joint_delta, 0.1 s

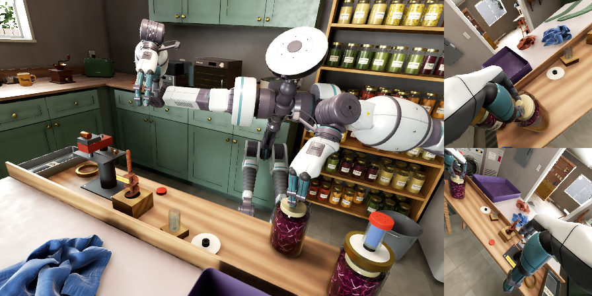R joints -35 68 120 127 103 -97 17, 371 -548 324, 0 0 -100, 100 0 0, 119, tips 21 -14 152, 30 130 154, 6 130 155. L joints 129 35 -79 113 69 -75 50, 717 -44 170, 1 -1 -100, -86 51 -1, 4, tips 22 -40 153, 24 -73 155, 9 -56 79. Torso joints 286. Camera 1233 -229 532, -91 -4 -41, -7 100 7

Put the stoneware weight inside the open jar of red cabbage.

L494501498502492503502496t504475492i504524491m500500500
